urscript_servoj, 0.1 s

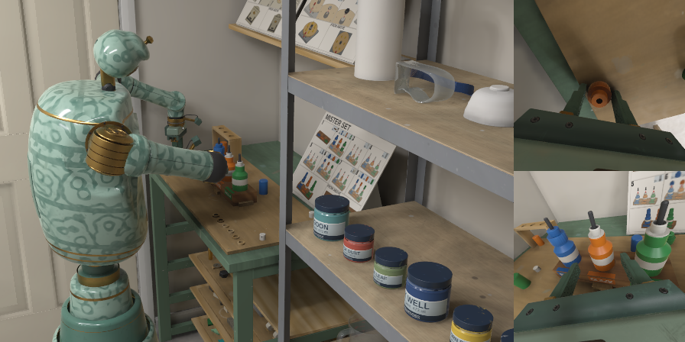R joints 78 -19 -110 92 28 -97 128, 402 252 105, 80 50 -34, 53 -85 0, 74. L joints 71 96 -89 82 119 -77 -17, 309 655 26, 1 0 -100, -39 -92 0, 46. Torso joints 320. Base. Camera 102 -1835 873, 19 92 -35, 98 -21 0
servoj([1.3611, -0.3286, -1.9120, 1.6086, 0.4968, -1.6943, 2.2411]) # right
rq_move(83) # right
servoj([1.2417, 1.6839, -1.5548, 1.4303, 2.0744, -1.3378, -0.3013]) # left
rq_move(148) # left
set_torso([0.320])
set_base([0.000, 0.000, 0.0000])

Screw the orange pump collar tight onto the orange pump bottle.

servoj([1.2420, 1.6846, -1.5539, 1.4284, 2.0769, -1.3403, -0.3037]) # left
rq_move(182) # left
